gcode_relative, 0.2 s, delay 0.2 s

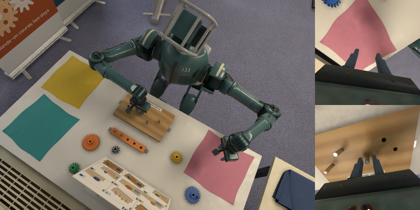R 367 -72 853, 0 1 -100, 0 -100 -1, 28. L 382 427 955, 1 -1 -100, -81 -58 0, 50. Base. Camera 763 208 1955, -39 -17 -90, -51 86 6

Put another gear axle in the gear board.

T1 G91 G1 X18.3 Y-2.0 Z18.0
